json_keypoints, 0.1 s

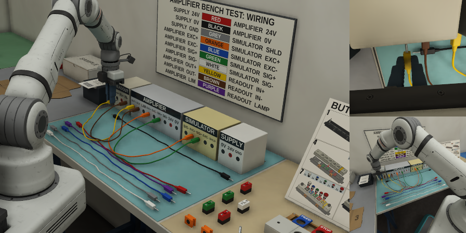R 721 114 63, -1 0 -100, -48 -88 1, 11. Base. Camera -719 -658 700, 86 31 -40, 35 -94 4
{"arm": {"points": [722.0, 113.7, 182.9, 728.1, 127.1, 62.8, 713.4, 100.0, 63.0]}, "base": [0.0, 0.0, 0.000]}

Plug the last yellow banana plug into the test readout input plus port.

{"arm": {"points": [727.2, 109.9, 176.6, 731.3, 119.0, 56.6, 721.9, 101.3, 56.6]}}
